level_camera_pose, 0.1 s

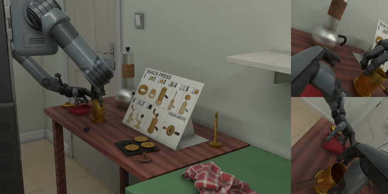R -233 515 1791, 1 100 0, -42 1 91, 69, tips 17 4 123, 27 89 125, 6 89 124, -13 40 67. L -304 543 1890, 54 47 -70, -79 0 -61, 90, tips 17 7 124, 28 -99 125, 6 -100 125, -13 -40 66. Base. Camera 616, 0 27 96, 100 0 0
R442629698501600500458501591069t500500500i500500500m500500500r500500500 L424636722554547430421500439090t500500500i500500500m500500500r500500500 B500500500

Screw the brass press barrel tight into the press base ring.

R442629698500600500422500563069 L424636723554547430421500439090r500500499
